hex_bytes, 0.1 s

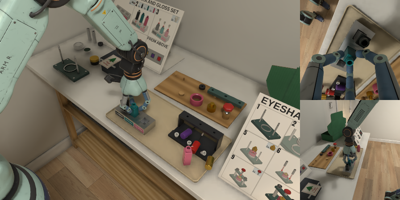R -57 688 707, -1 100 2, 67 -1 75, 32, tips 0 -24 146, 21 12 146, -21 12 147. Base. Camera 766, 0 68 73, 100 0 0

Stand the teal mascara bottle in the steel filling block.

8008007FA800800800C138008008008008008007F480D801800800800
